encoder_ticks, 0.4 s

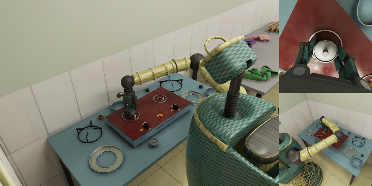R joints 96 24 83 99 -86 -84 47, 721 54 116, 0 0 -100, 46 -89 0, 67. Torso joints 601. Base. Camera -328 695 1080, 68 -47 -56, -60 -80 -6
3136,2318,2990,3173,1072,1089,2583,67,601,0,0,2048

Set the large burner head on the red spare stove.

3133,2317,2984,3172,1068,1095,2582,62,601,0,0,2048
